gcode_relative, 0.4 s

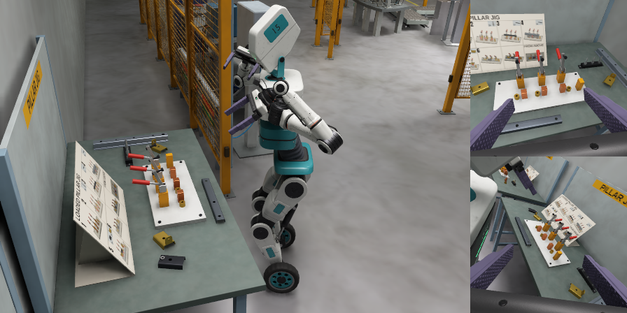R 265 -102 396, 34 87 -36, 92 -22 33, 128. L 263 417 350, 80 5 -60, 20 -96 19, 128. Base. Camera 141 2106 1130, 5 -87 -49, -100 -6 1

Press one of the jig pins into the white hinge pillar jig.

T1 G91 G1 X0.5 Y0.7 Z0.0
T2 G91 G1 X-1.1 Y0.3 Z0.1
M100 (base) 6.8 0.2 6.9
